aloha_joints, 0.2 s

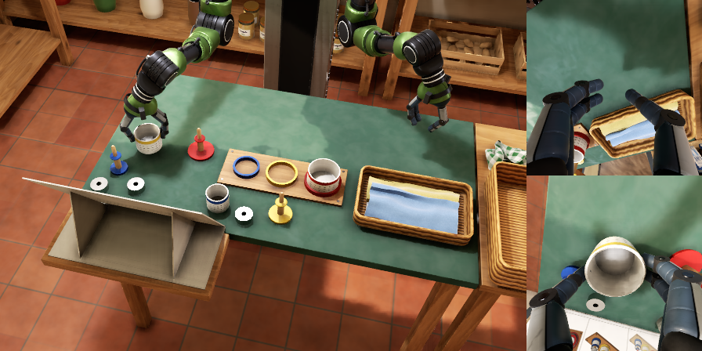R joints 8 7 103 -31 -84 -132, 531 -339 73, 0 0 -100, -50 87 0, 68, tips 0 -42 145, 12 43 147, -12 43 147. L joints 34 -11 132 -16 -84 -158, 347 439 127, 0 0 -100, 50 86 0, 31, tips 0 25 145, 12 -23 146, -12 -23 147. Torso joints 690. Base. Camera 1524 223 1187, -63 -13 -76, -22 97 1
[0.601, -0.193, 2.307, -0.280, -1.464, -2.763, 0.24, 0.000, 0.025, 0.145, 0.012, -0.023, 0.146, -0.012, -0.023, 0.147, 0.137, 0.123, 1.801, -0.534, -1.465, -2.300, 0.54, 0.000, -0.042, 0.145, 0.012, 0.043, 0.147, -0.012, 0.043, 0.147, 0.690, 0.000, 0.000, 0.000]

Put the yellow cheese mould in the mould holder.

[0.601, -0.193, 2.307, -0.279, -1.464, -2.763, 0.25, 0.000, 0.025, 0.145, 0.012, -0.024, 0.147, -0.012, -0.024, 0.146, 0.115, 0.151, 1.849, -0.534, -1.533, -2.335, 0.42, 0.000, -0.029, 0.143, 0.012, 0.031, 0.146, -0.012, 0.031, 0.146, 0.690, 0.000, 0.000, 0.000]
